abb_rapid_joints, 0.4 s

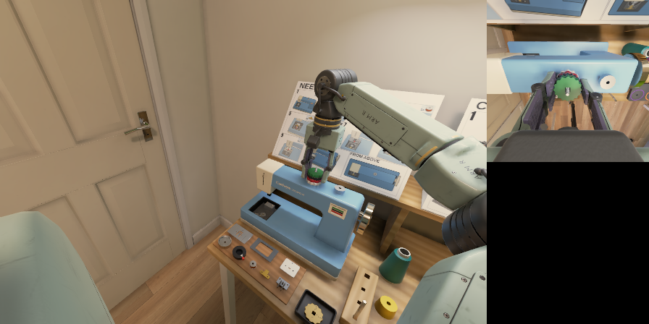R joints 19 113 -77 78 -70 107 -117, 726 217 273, 0 0 -100, 2 -100 0, 42. Torso joints 576. Base. Camera 224 60 590, 65 57 -50, 66 -75 0
MoveAbsJ [19.1,113.1,-76.7,77.5,-69.5,106.9,-116.9], vmax, fine, tool0;
g_MoveTo 41.9;
Set_torso [575.6];
Set_base [0.0,0.0,0.0];

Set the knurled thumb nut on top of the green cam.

MoveAbsJ [19.2,113.0,-76.8,77.7,-69.5,106.8,-116.9], vmax, fine, tool0;
g_MoveTo 56.1;
